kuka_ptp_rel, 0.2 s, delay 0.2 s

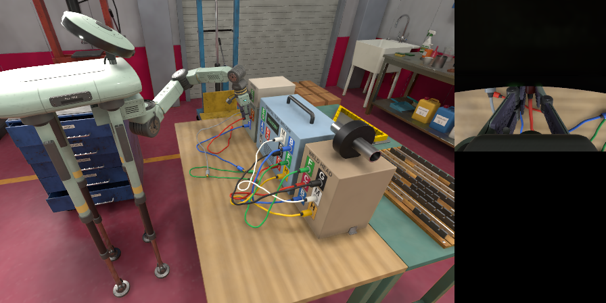R joints -39 108 72 102 80 93 129, 731 -144 958, 25 -7 -97, -27 -96 0, 16. Torso joints 565. Base. Camera 33 -1096 1549, 42 70 -57, 86 -52 0

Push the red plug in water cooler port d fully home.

PTP_REL {A1 0.60, A2 -0.05, A3 0.63, A4 -0.59, A5 0.95, A6 -0.54, A7 0.54}
GRIP(0.0)
SET_base({forward -0.4, left 0.1, turn_left 0.02})
